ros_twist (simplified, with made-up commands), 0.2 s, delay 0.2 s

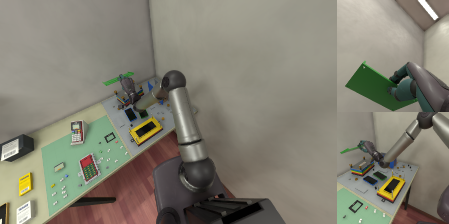R 722 266 1123, 93 34 -14, 14 1 99, 0, tips 14 39 124, 23 53 126, 6 54 126, -10 43 56, -22 42 51. Base. Camera 15 134 1599, 58 -17 -80, -28 -96 0

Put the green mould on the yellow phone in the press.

twist: {linear: {x: 0.000, y: 0.000, z: 0.000}, angular: {x: 0.00, y: 0.00, z: 0.00}}
gripper: {position: 0.000}
thumb: {thumb_x: 0.006, thumb_y: -0.002, thumb_z: -0.003}
index: {index_x: 0.000, index_y: 0.000, index_z: 0.000}
middle: {middle_x: 0.000, middle_y: 0.000, middle_z: 0.000}
ring: {ring_x: 0.000, ring_y: 0.000, ring_z: 0.000}
little: {little_x: 0.000, little_y: 0.000, little_z: 0.000}
cmd_vel: {linear: {x: 0.000, y: 0.000}, angular: {z: 0.00}}
